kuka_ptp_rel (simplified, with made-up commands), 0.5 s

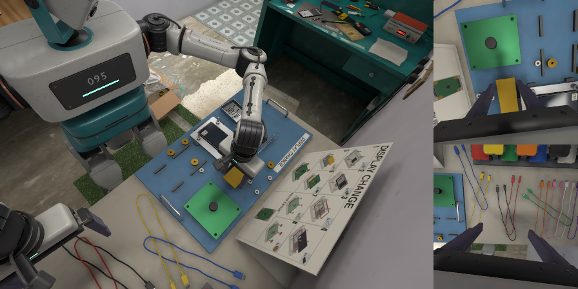R joints 110 46 -87 95 106 -106 51, 460 -241 1059, 0 0 -100, 0 -100 0, 128. L joints 83 38 -78 90 85 -97 -32, 509 196 903, 0 0 -100, -99 -12 0, 66. Torso joints 325. Base. Camera 661 -81 1598, -35 39 -85, 65 76 8

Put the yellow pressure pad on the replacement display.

L: PTP_REL {A1 -1.13, A2 0.47, A3 -0.34, A4 1.14, A5 -1.04, A6 1.19, A7 0.20}
